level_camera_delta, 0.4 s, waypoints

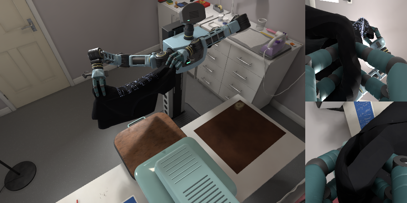R -339 750 747, 10 62 -78, -7 79 61, 1, tips 18 -5 132, 19 12 132, -19 10 132, -19 -6 132. L 46 732 939, -80 18 -57, -15 -98 -11, 1, tips 18 0 128, 19 -16 129, -19 -18 130, -19 0 128. Camera 1991, -6 74 67, 100 7 0

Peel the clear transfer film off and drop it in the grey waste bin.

R499500500500500500499t500526483i500463475m500464475r500535474 L500501500500500500499t500485491i500528485m500529484r500475482
